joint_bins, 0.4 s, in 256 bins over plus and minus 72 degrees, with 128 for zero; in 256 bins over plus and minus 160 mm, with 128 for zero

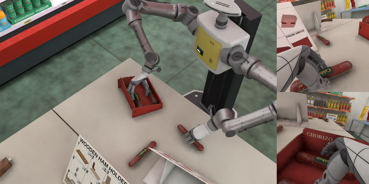R joints 105 45 -104 117 -141 55 -42, 598 3 31, 18 45 -88, 98 -15 12, 77, tips 11 5 134, 25 94 135, 6 101 135, -12 95 131. L joints 63 107 -85 117 -90 18 -142, 511 380 28, 10 -35 -93, -100 -6 -8, 26, tips 15 -27 134, 25 -69 136, 6 -70 135, -12 -69 131. Torso joints 604. Base. Camera 1235 1050 1512, -33 -55 -76, -86 51 0

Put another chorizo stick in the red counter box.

134 130 127 128 135 125 125 148 130 141 129 128 122 128 127 118 128 128 123 128 132 133 133 129 141 136 119 29 128 128 128 128 128 128 128 128 128 128 128 128 129 128 128 128
